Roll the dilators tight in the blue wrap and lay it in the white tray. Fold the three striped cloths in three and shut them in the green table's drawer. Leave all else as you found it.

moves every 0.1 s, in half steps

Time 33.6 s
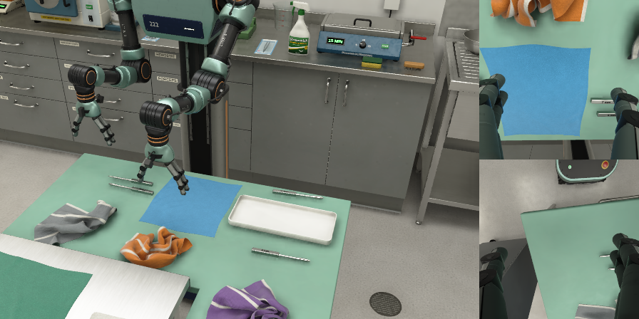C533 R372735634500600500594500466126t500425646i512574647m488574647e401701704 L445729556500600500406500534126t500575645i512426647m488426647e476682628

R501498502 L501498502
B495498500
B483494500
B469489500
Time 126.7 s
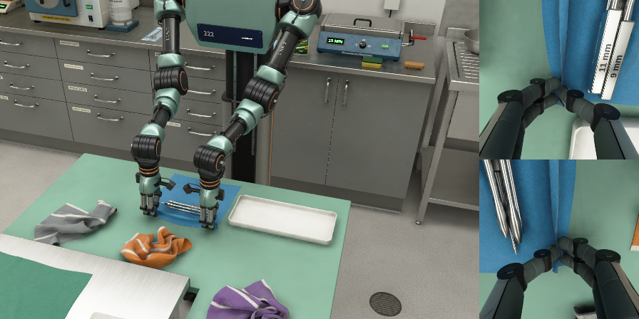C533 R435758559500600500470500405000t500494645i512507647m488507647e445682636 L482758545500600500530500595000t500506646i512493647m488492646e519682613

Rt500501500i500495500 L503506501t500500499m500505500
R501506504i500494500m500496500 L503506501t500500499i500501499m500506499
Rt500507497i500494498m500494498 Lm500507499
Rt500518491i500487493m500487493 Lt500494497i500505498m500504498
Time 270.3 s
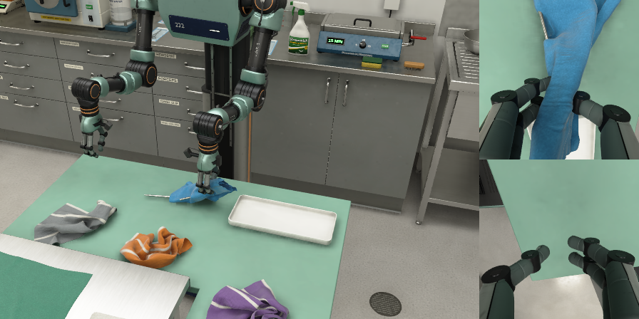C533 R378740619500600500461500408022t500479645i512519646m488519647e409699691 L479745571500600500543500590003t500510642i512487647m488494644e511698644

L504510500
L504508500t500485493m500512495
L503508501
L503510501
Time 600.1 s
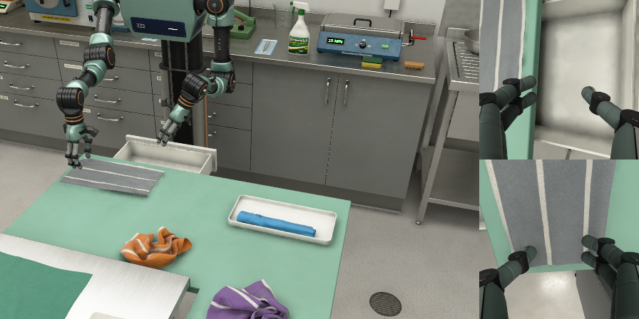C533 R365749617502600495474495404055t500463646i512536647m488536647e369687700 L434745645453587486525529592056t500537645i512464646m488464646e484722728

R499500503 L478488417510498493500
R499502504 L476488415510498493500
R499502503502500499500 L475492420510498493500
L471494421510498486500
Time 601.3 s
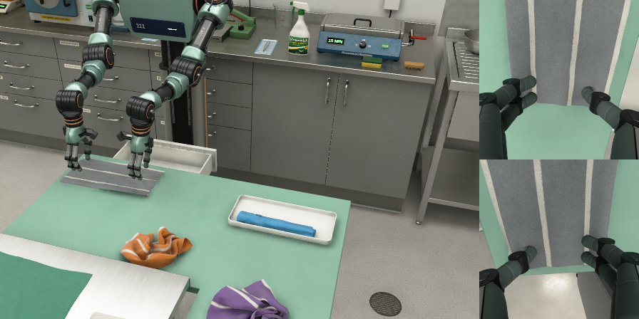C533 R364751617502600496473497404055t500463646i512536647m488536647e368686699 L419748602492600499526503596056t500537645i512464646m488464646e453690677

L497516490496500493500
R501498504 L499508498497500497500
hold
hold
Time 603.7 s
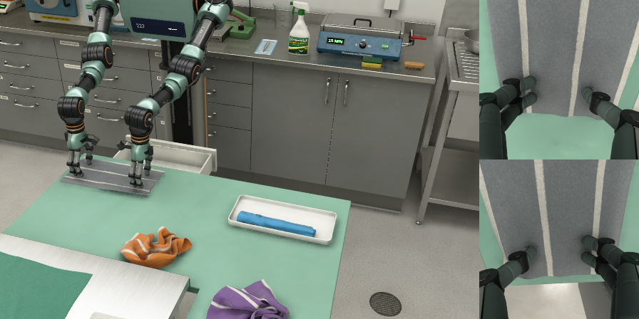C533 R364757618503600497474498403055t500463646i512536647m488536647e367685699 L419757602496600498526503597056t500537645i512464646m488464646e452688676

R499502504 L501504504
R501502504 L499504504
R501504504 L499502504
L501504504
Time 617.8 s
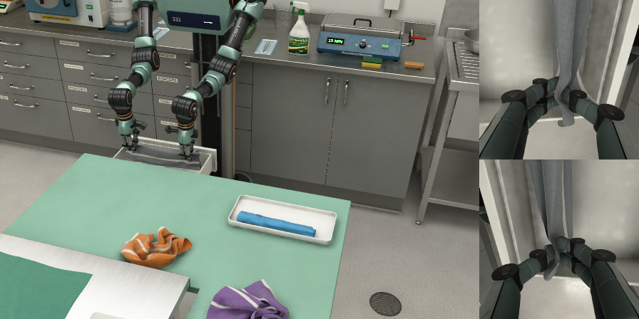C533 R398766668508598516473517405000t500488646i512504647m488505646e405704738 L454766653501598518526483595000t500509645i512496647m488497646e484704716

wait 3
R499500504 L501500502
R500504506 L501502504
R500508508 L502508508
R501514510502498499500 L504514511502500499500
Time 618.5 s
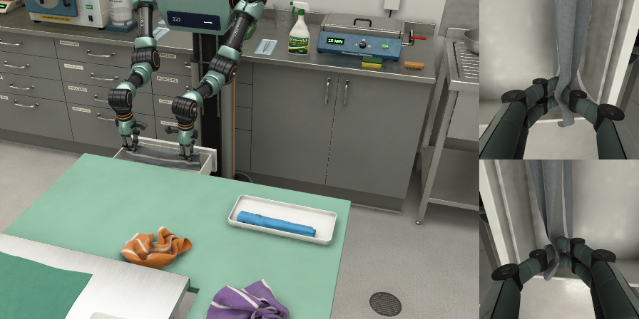C533 R398768669508598516473517405000t500488646i512504647m488505646e405705739 L454768653501598518526483595000t500509645i512496647m488497646e485705717

R501520510 L502520512
R501522510502500499500 L503524510502500499500
R501524510504500499500 L502526508
R500524506 L502524506502500499500
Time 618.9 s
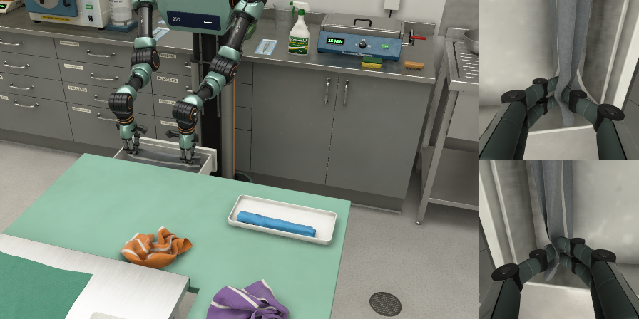C533 R399772671508598518474519405000t500488646i512504647m488505646e404705739 L455772655502598519526481595000t500509645i512496647m488497646e485705717

R498522501 L501520502
R499518496498500501500 L499518496
R496514487494500502500 L495514485494500502500
R493514477492500502500 L493512477490500503500
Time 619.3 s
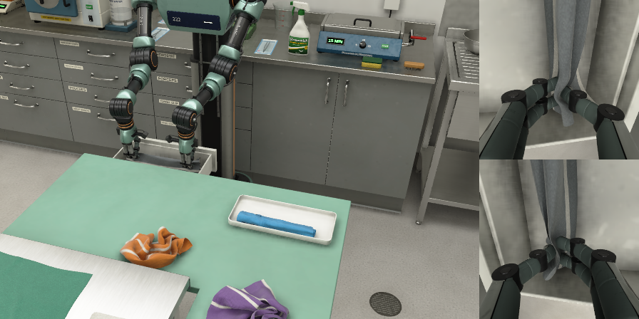C533 R398777669508598517474518405000t500488646i512504647m488505646e403704737 L454777654502598519526482595000t500509645i512496647m488497646e485703714

R492514475490500503500 L495514477490502503500
R493514477489500504500 L495514477489500504500
R494516481489500504500 L496516480489500504500
R495514483487500504500 L497516482489500504500
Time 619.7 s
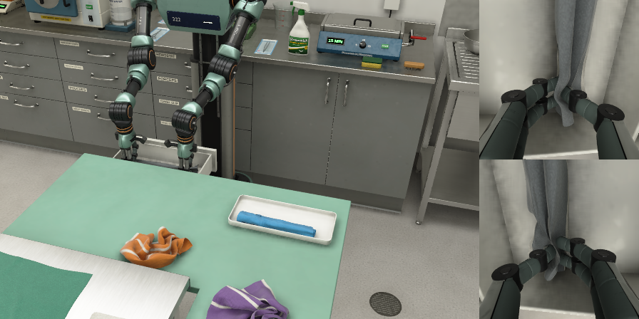C533 R397780664506599511474512404000t500488646i512504647m488505646e401702735 L453780649500599512526488596000t500509645i512496647m488497646e485702712

R495514485486500502500 L495514485489500504500
R496514487488500502500 L496514487486500502500
R496514489489500504500 L496514489488500502500
R497512490490500503500 L497512490490500503500
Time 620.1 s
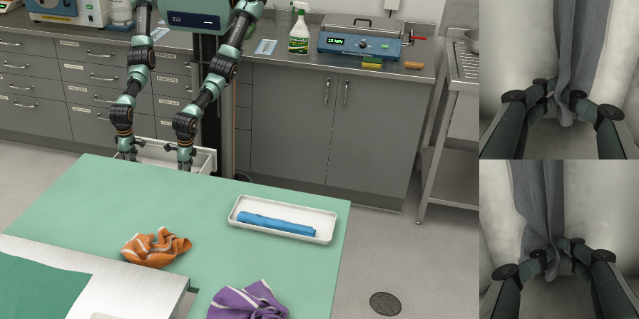C533 R395784660504600501474502404000t500488646i512504647m488505646e401702735 L451785645498600503527498596000t500509645i512496647m488497646e485702712

R498512494492500502500 L500510492492500502500
R498508494492500502500 L501510496492500502500
R499504498 L501506497
R498504501
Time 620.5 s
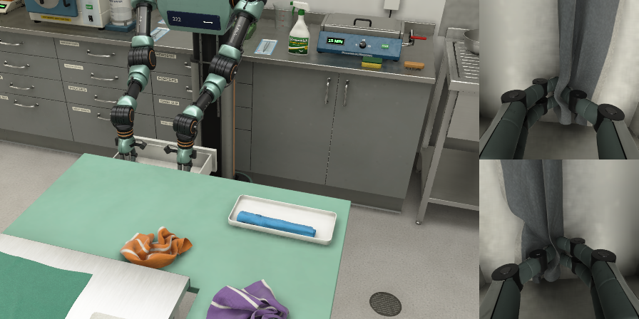C533 R395786658502600496474497404000t500488646i512504647m488505646e402702736 L451786643496600498527503596000t500509645i512496647m488496646e485702713

R499504503 L501502502498500501500t500474485
hold
hold
hold
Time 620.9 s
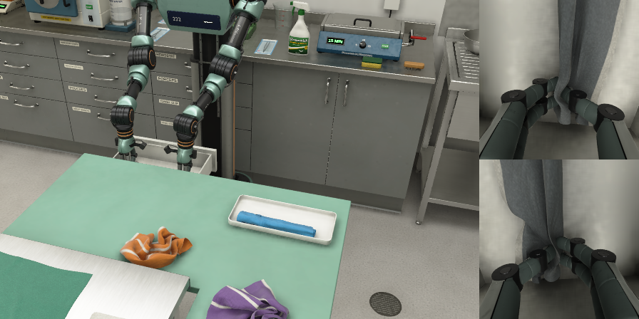C533 R395786658502600496474497404000t500488646i512504647m488505646e401702736 L451786643496600497527504596000t500509645i512496647m488496646e486703713

R499502503498500501500t500527485i500479488 L503500501i500521488m500518490
R499500503t500516491i500490493m500492494 L503498501t500486492i500510494m500507495
R499498504t500494498i500513499m500513500 L503496501t500509499i500487499m500486500
Rt500478500i500529500m500523501 L501496502502500499500t500525501i500474500m500473501
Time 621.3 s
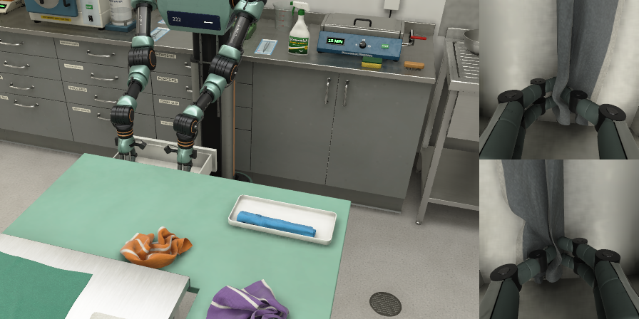C533 R395786658502600495474496404004t500488644i512508646m488509645e402703736 L451786643496600497527504596003t500511644i512491646m488492645e486703713

R501498504t500473501i500529500m500525501 Lt500529501i500474500m500473501
Ri500523500m500522500 Li500477500m500477501
Rt500486500i500510500 Lt500509500i500488500m500488500
Rt500492500i500504500m500506500 Lm500495500
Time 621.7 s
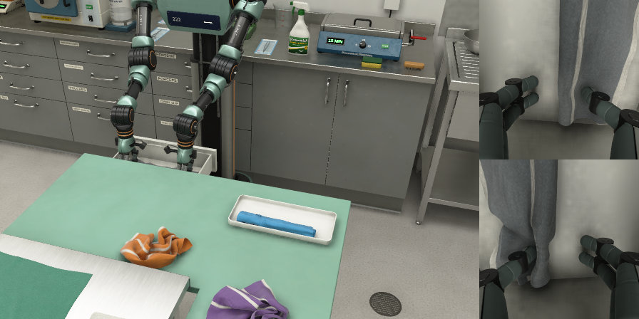C533 R395786658502600496474496404055t500462645i512534647m488534646e402703737 L451786643496600498527503596054t500536645i512466647m488466647e486702713

Li500498500
hold
Rt500499500
Rt500501500
Rt500502500
Rt500503500
Rt500503500
Rt500503500
Rt500503500
hold
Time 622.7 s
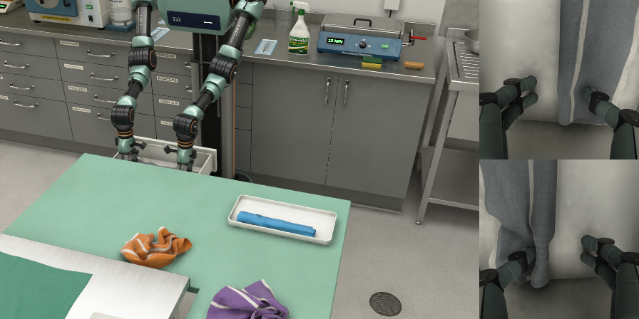C533 R395786658502600496474496404055t500463645i512535647m488535647e402703737 L451786643496600498527503596054t500536646i512465647m488465647e486702713

Rt500502500
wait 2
R501494502t500501500 L503494501
R501490502 L503490501
R501484502 L501484504
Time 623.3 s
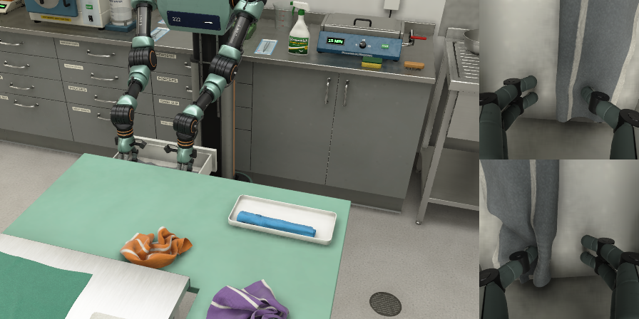C533 R395785658502600496474496404053t500465645i512535647m488535647e402703737 L451785643496600498526503596054t500536646i512465647m488465647e486703713

R501478502502500499500t500499500 L501480504
R501474504 L501474504502502499500
R501470504504502499500 L501470504
R501470504 L502468506504500499500
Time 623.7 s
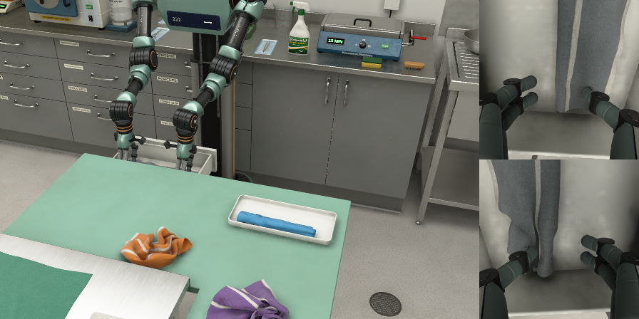C533 R395781659503600497473498404054t500464645i512535647m488535647e403704738 L451780643496600499527502596054t500536646i512465647m488465647e485704715

R501468504504500499500 L502468506
R502470508506500498500 L502468506504500499500
R502470508 L500472508506500498500
R502472508504500499500 L500474508
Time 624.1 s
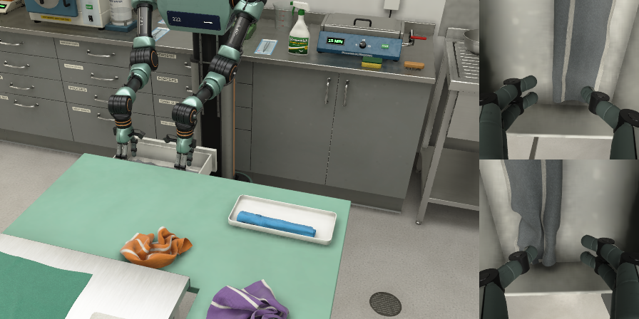C533 R395774659504600500473501404054t500464645i512535647m488535647e403704738 L452774644497600502527499596054t500536646i512465647m488465647e485704715

R502478508 L502476508504500499500
R502482506502500499500 L502484508
R502490506502500499500 L501488504
hold
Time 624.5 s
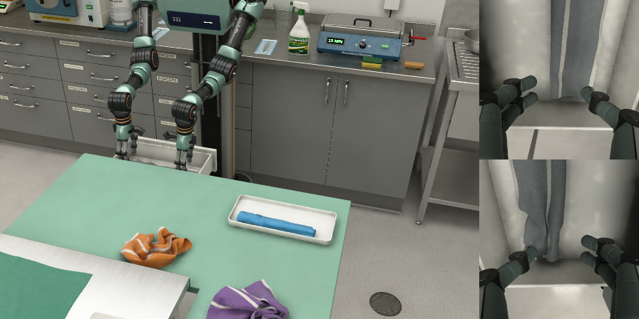C533 R396771660504600502473503404054t500464645i512535647m488535647e404704738 L452771645497600504527497596054t500536646i512465647m488465647e485704716

hold
hold
R499498504t500508500i500492500m500492500
R500498506502500499500t500512500i500488500m500488500
R500498508t500512500i500488500m500488500
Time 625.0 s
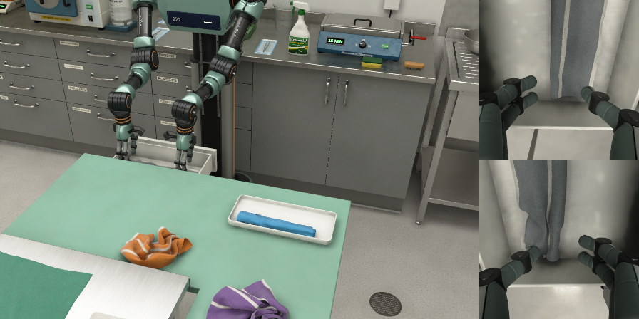C533 R396771660504600502473503404047t500467646i512532647m488532647e404704738 L452771645498600504527497596054t500536646i512465647m488465647e485704716

R501498510502500499500t500512500i500488500m500488500
R500500513504500499500t500512500i500488500m500488500
R500502513t500511500i500488500m500488500
R500502513504500499500t500506498i500495498m500495498
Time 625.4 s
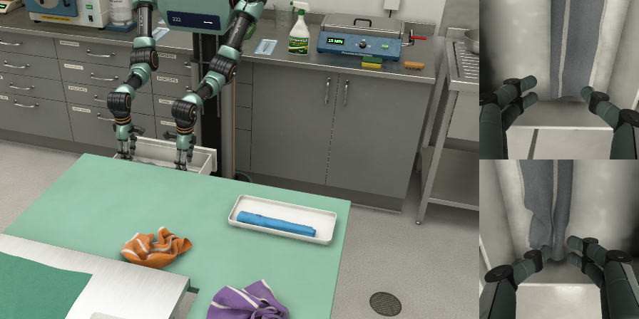C533 R396771663505600505473506404014t500484646i512516647m488515647e404705739 L452771645497600504527497596054t500536646i512465647m488465647e485704716

R500502515t500502500i500498500m500498500
R500500513504500499500t500504499i500496499m500496499
R500502513t500512495i500490497m500490497
R500502513504500499500t500501500i500498500m500498500
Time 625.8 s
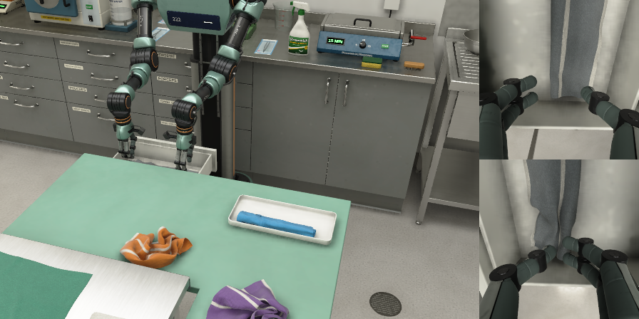C533 R396772665506600507473509404003t500490644i512510646m488510646e403705739 L452771645498600504527497596054t500536646i512465647m488465647e485704716

R500504513504500499500t500504499i500497499m500497499
R500504513504500499500t500495503i500503502m500504502
R500504513504500499500
R500504513504500499500t500496502
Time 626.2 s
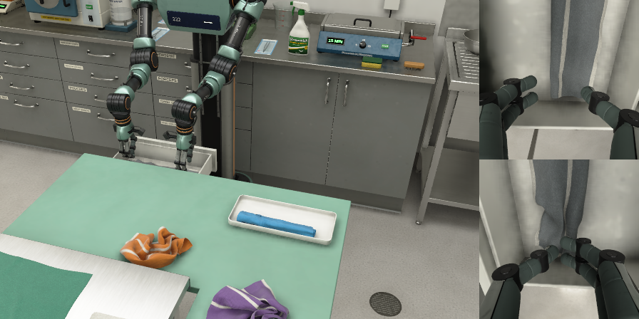C533 R395773667507599510473512404002t500490645i512510646m488510646e403706740 L452771645498600504527497596054t500536646i512465647m488465647e485704716

R502504512504500501500
R502504512504498501500
R501504510504498499500
R499504511504500499500
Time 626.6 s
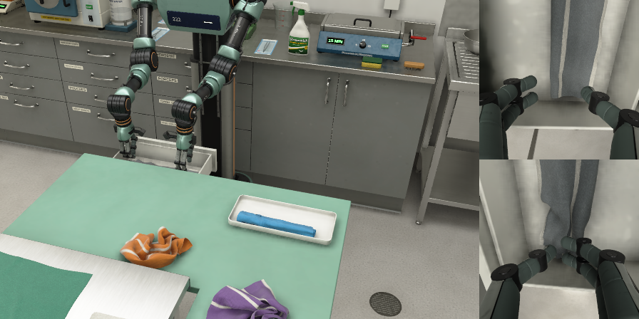C533 R395775669507599513474515405005t500488646i512510646m488511646e403706740 L452771645498600504527497596054t500536646i512465647m488465647e485704716

R499506511504500499500
R501506510
R501506510502500499500
R501506510
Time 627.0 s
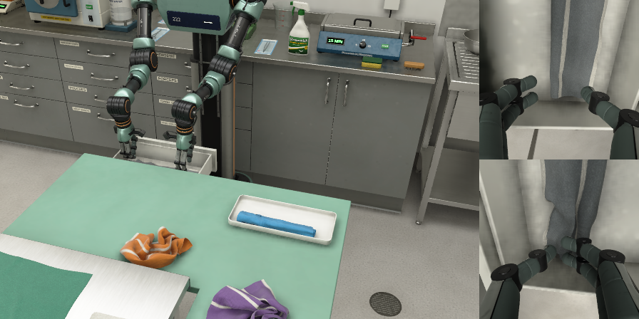C533 R395776671508598515474517405005t500488646i512510646m488511646e402706740 L452771645498600504527497596054t500536646i512465647m488465647e485704716

R501506510502500499500
R500508508502500499500
R500508508504500499500
R500508508
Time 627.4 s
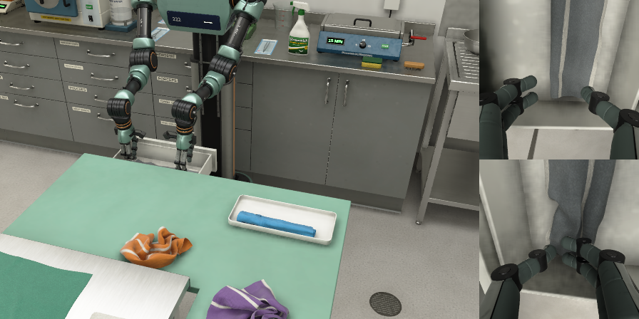C533 R395778673508598517474519405005t500488646i512510646m488511646e402706740 L452771645498600504527497596054t500536646i512465647m488465647e485704716

R502506508502500499500
R502508508502500499500
R500508508502500499500
R500508506502500499500
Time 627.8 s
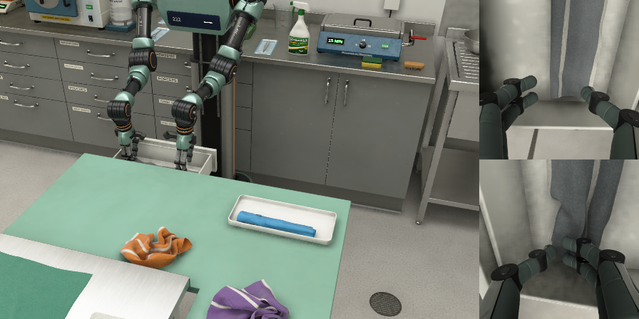C533 R396780674509598519474521406005t500488646i512510646m488511646e401706740 L452771645498600504527497596054t500536646i512465647m488465647e485704716

R501508504502500499500
R501508504502500499500
R498508501
R497504497498500501500
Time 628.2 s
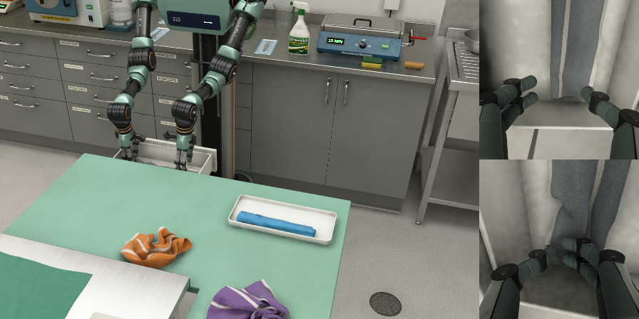C533 R396783674509597521474522406005t500488646i512510646m488511646e401705739 L452771645498600504527497596054t500536646i512465647m488465647e485704716

R498502492
R500504492496500501500
R498502492
R498502492498500501500
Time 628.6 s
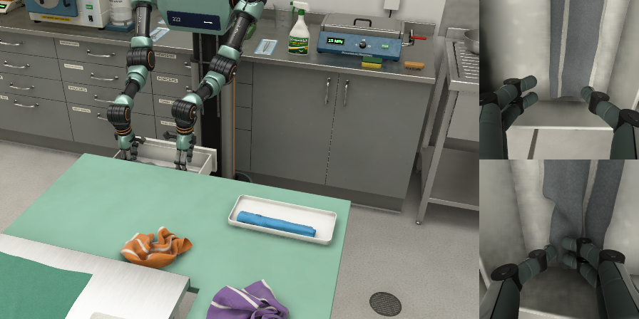C533 R395784672509598519474520406005t500488646i512510646m488511646e400704737 L452771645498600504527497596054t500536646i512465647m488465647e485704716

R497500490496500501500
R498500492494500502500
R498500492494500502500
R498498492494500502500
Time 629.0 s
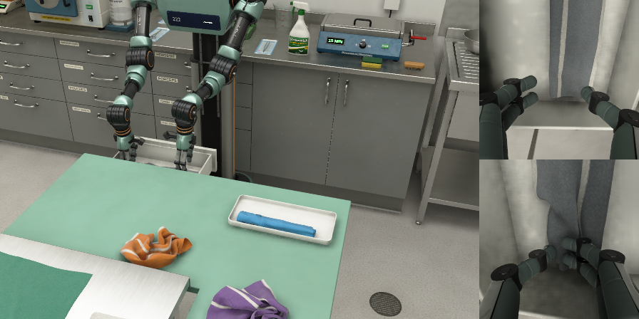C533 R394785670508598516474518405005t500488646i512510646m488511646e400703736 L452771645498600504527497596054t500536646i512465647m488465647e485704716

R497498490494500502500
R498500492494500502500
R498498492494500502500
R498498492494500502500
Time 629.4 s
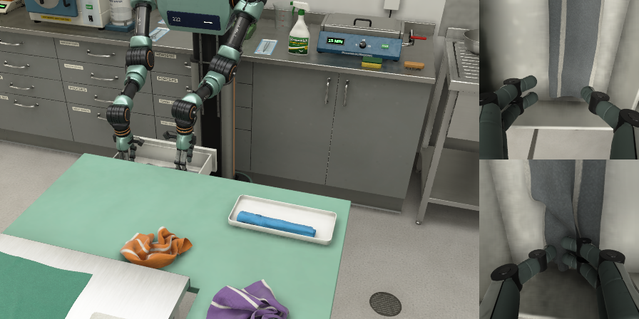C533 R394785667507599512474513404005t500488646i512510646m488511646e400703736 L452771645498600504527497596054t500536646i512465647m488465647e485704716

R500498492494500500500
R500500492492500500500
R498500492492500502500
R498500492494500502500
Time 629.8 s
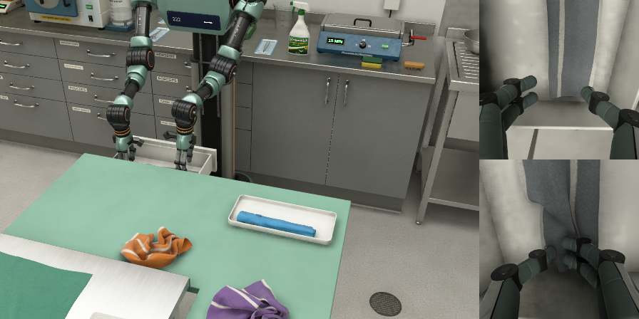C533 R393785665506600507474508404005t500488646i512510646m488511646e400703737 L452771645498600504527497596054t500536646i512465647m488465647e485704716

R498500492494500502500
R498502492492500502500
R498502494492500502500
R499500496
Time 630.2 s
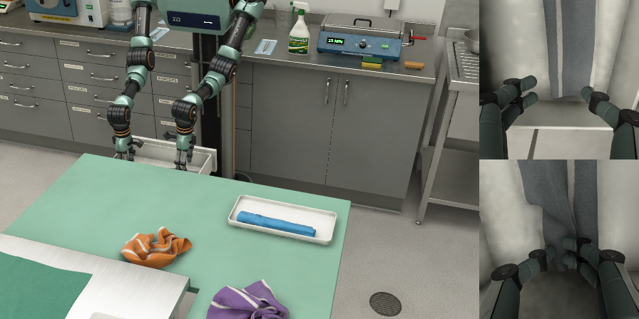C533 R393786663504600502474503404005t500488646i512510646m488511646e400704737 L452771645498600504527497596054t500536646i512465647m488465647e485704716

R499500498496500501500
hold
hold
hold
Rt500496500i500505500m500505501
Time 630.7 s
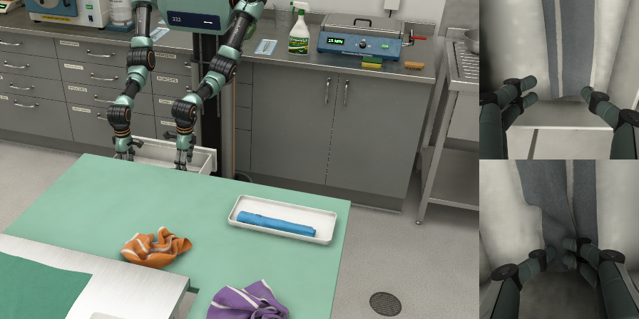C533 R392786662504600501474502404005t500488646i512510646m488510646e400704738 L452771645498600504527497596054t500536646i512465647m488465647e485704716

R501498502496500501500t500488500i500513500m500515500
R501498504490500503500t500480500i500521500m500527500
R501498504489500504500t500476500i500525500m500535498
R501498504490502503500m500532497
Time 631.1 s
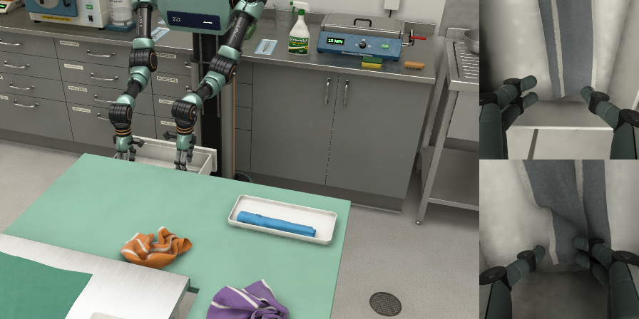C533 R392786662502600496474496404043t500470646i512528647m488532646e402707742 L452771645498600504527497596054t500536646i512465647m488465647e485704716

Rm500519498
R501498502498500501500m500500501
R500498500m500491502
Rm500490502
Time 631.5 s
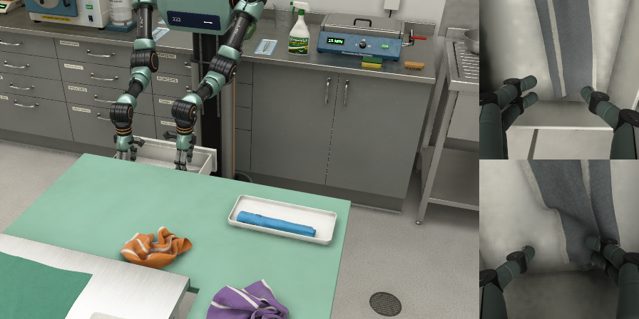C533 R392786662501600493473494404064t500460646i512538646m488546646e402708743 L452771645498600504527497596054t500536646i512465647m488465647e485704716

hold
Rm500497500
R501500502t500499500
Rm500499500
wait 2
R501498502
